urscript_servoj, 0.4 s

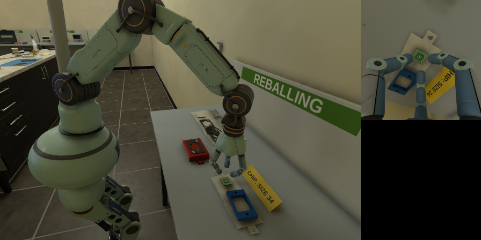R joints 46 41 87 7 48 -39, 382 -412 920, 0 0 -100, 98 -21 0, 31, tips 0 -24 145, 20 12 145, -20 12 145. Torso joints 291. Base. Camera 45 -749 1352, 38 79 -48, 90 -43 1
servoj([0.8080, 0.7099, 1.5110, 0.1224, 0.8413, -0.6729])
rq_move(199)
set_thumb([0.000, -0.024, 0.145])
set_index([0.020, 0.012, 0.145])
set_middle([-0.020, 0.012, 0.145])
set_torso([0.291])
set_base([0.000, 0.000, 0.0000])

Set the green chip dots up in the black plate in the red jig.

servoj([0.8123, 0.7325, 1.5016, 0.1214, 0.8223, -0.6770])
rq_move(187)
set_thumb([0.000, -0.027, 0.147])
set_index([0.024, 0.013, 0.147])
set_middle([-0.023, 0.013, 0.147])
set_base([0.000, 0.000, 0.0001])
